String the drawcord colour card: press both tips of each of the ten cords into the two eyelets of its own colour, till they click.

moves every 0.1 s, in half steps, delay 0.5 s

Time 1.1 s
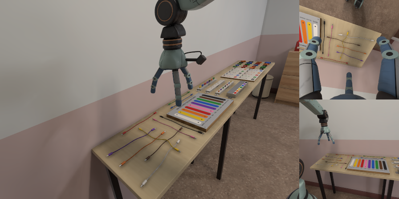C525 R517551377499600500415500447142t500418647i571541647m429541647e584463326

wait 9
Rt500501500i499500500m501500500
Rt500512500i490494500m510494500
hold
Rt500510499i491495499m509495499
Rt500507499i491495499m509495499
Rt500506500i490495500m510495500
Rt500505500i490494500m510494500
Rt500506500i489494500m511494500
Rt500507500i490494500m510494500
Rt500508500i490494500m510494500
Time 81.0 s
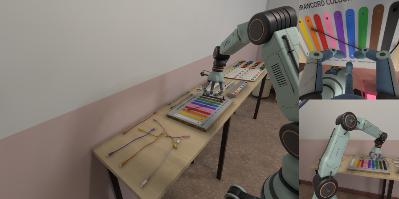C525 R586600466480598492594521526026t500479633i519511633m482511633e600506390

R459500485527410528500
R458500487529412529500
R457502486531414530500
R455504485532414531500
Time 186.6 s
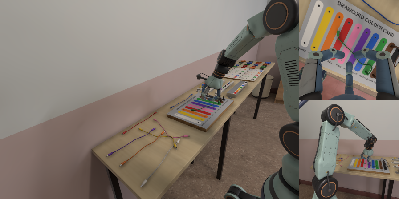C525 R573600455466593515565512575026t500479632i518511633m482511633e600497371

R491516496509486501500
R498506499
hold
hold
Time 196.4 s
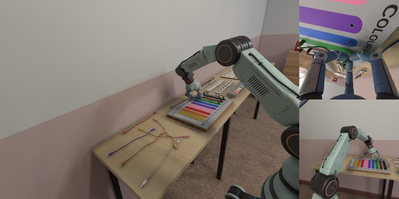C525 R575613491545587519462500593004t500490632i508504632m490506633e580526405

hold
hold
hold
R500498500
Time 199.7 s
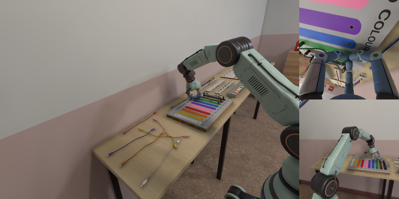C525 R574614490537592511461505592005t500490632i508504632m490506632e582528407

Rm510492492
R500502500499498502500
R502502501499498504500
R503504499499500504500
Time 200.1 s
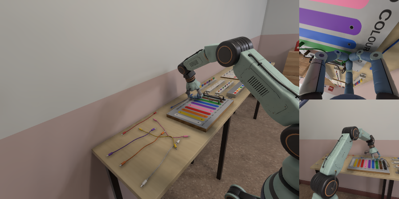C525 R574614490537592511461505592005t500490632i508504632m490506632e582528407

hold
hold
R501502498501500503500
R501504498
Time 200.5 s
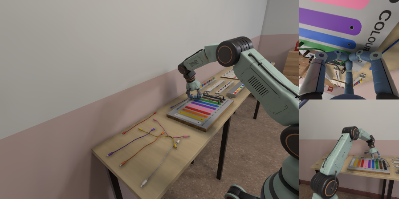C525 R574614490535593511460504592004t500489632i508504631m490506633e582527407

R501504498499500504500
R502506501i498500500m510493491
R501506503
R501506503
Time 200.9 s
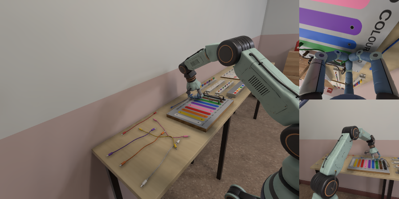C525 R575614490533594511460503592004t500490632i508504631m490506633e583526407

R499506502
R498506499
R499506497
R499506497
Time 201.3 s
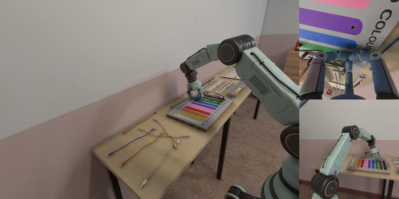C525 R575615490532594511460503592004t500490632i507503630m489505633e583526407

R500508500
hold
hold
hold
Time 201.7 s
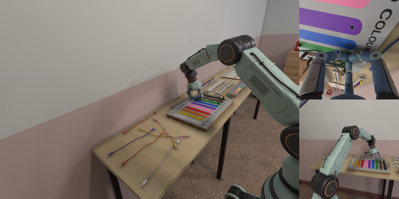C525 R575615490532594511460503592004t500490632i507503630m489505633e583526407

hold
hold
R500500500500500500500t499508494i500500502m512494490
hold
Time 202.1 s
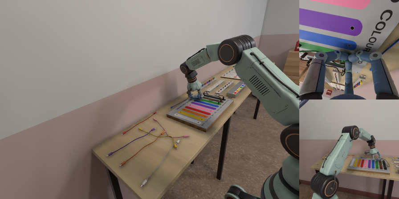C525 R575615490531594511460503592004t500490633i506503630m489505633e583526407

hold
hold
hold
R500500500
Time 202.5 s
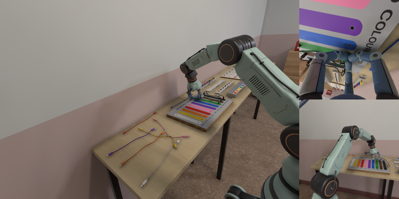C525 R575615490531594511460502592004t500490633i506503630m489505633e583526407

hold
hold
hold
Rt500505497m507494494
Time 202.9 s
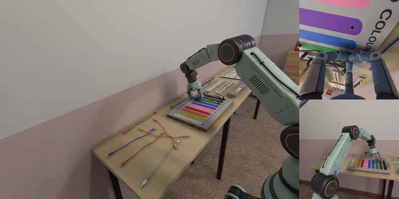C525 R575615490531594511460502592004t500490632i507503630m489506633e583526407

Rt500501499i499500500m502499499
Rt500498500i501501500m499501500
Rt500496500i504502500m497502500
Rt500493500i507504501m494503500
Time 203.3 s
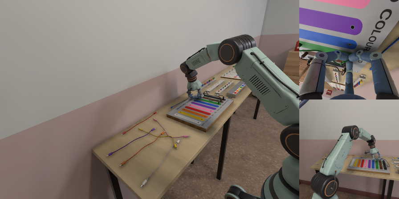C525 R575615490531594511460502592004t500490632i507504630m490507632e583526407

Rt500493500i507504501
Rt500496500i505503502m497501500
Ri505503502
R500500500499506504500i504503502
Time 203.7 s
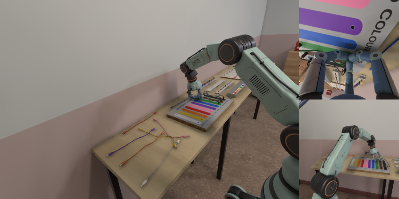C525 R575615490531594511460502592006t500489633i507504630m489507633e583526407

R503498499500528514500i504503502
R507496500501550524500i504502502
R509490501500558529500i500500501
R508488498499558531500i499499500
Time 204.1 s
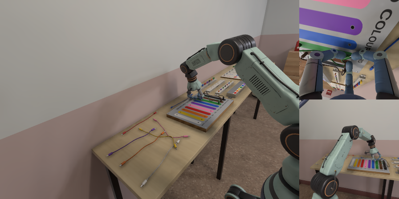C525 R575615490531594511460502592019t500482633i513507631m484509633e583526407

R509486497499560531500
R508488498498552528500
R506492499499530516500
hold
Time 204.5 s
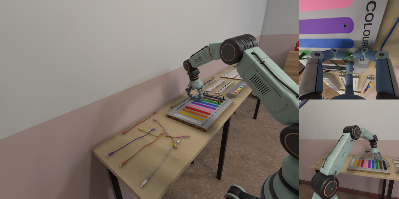C525 R575614490518598504490498599022t500482633i518510633m485511632e587526408

hold
R497500501500500500500
hold
R500500500
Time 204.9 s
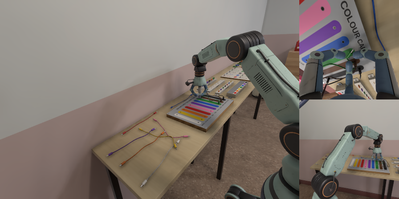C525 R576612490501600500524500597021t500482633i516509633m484509632e592524408

R500496500500502500500t500498500i501501499m498501500
R500484500500512500500
R501476498500530500500
R503478499500562500500
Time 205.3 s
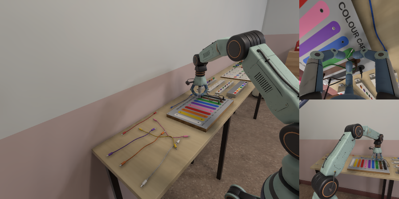C525 R576611490500600500526500597021t500482633i516509633m484509632e592523408

R503482499500586500500
R503484499501592498500
R504486498501580498500
R504494498500544500500
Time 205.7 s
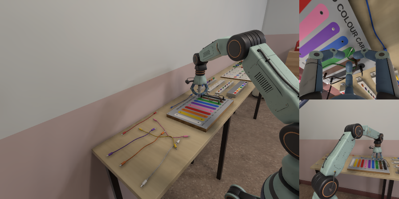C525 R576609489500600500532500595024t500480633i517510632m483510632e592523408

hold
hold
R500500500500500500500
hold
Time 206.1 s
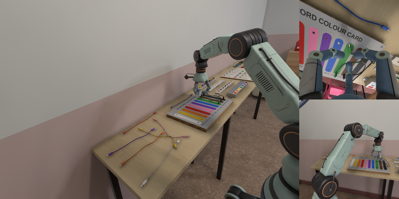C525 R577605489500600500581500559024t500480633i517510632m482510632e593521407

R500504500t500501500i499500500m501499500
R500520500t500504498i496498498m504498498
R497536501t500501500i499499500m501499500
R497546501500502500500
R500544500
R500536500
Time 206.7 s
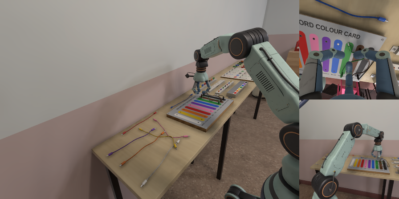C525 R577605489500600500587500549024t500480633i517510632m482510632e593521406

R500522500
R500510500
hold
Ri501501501
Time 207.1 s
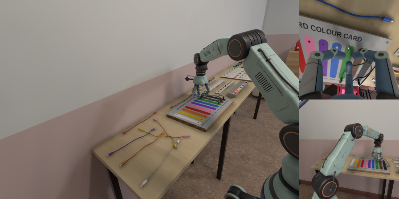C525 R577611489500600500588500548020t500481632i516509632m484509632e592523408

Rm499501501
Rt500504501i497498501m504498501
hold
Rt500504500i496498500m504498500
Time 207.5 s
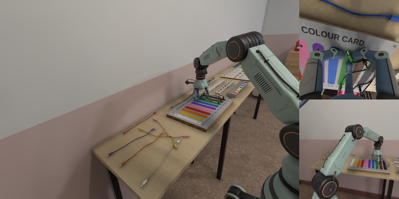C525 R577617489500600500588500548021t500481632i516509632m484509632e592524409

Rt500504500i496498500m504498500
Rt500504500i496498500m504498500
Rt500499500i501500500m504498500
Rt500501499i497498498m503499498
Rt500503498i494497497m505497497
Rt500504498i493497497m505497497
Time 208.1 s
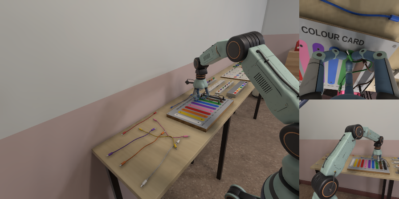C525 R577616489500600500588500548013t500485632i513507632m487507632e592524409

hold
Rm505498497
hold
hold
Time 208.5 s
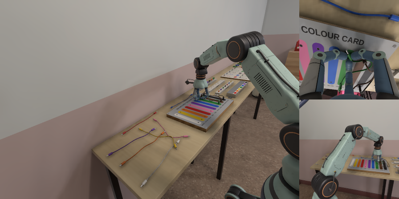C525 R577617489500600500588500548010t500487632i512506632m490506632e592524409

hold
hold
hold
R500488500t500503498i493497496m506498496
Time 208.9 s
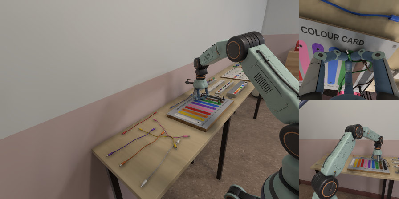C525 R577617489500600500588500548008t500488631i511506632m490504632e592524409

R500470500t500504498i492496495m507497495
R500446500i491496495
R498428499t500504498m508498496
R489412491i491496495
